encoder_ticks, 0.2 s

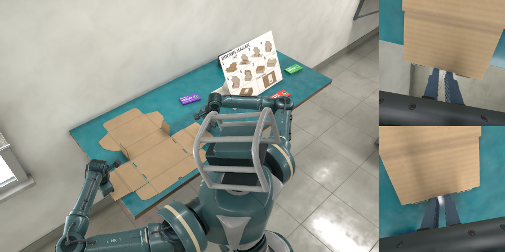R joints 89 61 -89 107 83 -83 -46, 476 -285 17, 18 1 -98, 98 5 18, 12. L joints 88 63 -88 108 82 -82 -47, 470 295 16, 18 -2 -98, -98 4 -18, 12. Torso joints 248. Base. Camera -300 463 1128, 54 -44 -71, -63 -78 0
3061,2742,1034,3268,2990,1109,1520,12,3046,2768,1050,3282,2984,1110,1518,12,248,0,0,2048

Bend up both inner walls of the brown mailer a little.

3045,2769,1052,3267,3023,1152,1516,12,3032,2792,1066,3278,3022,1149,1510,12,248,0,0,2048
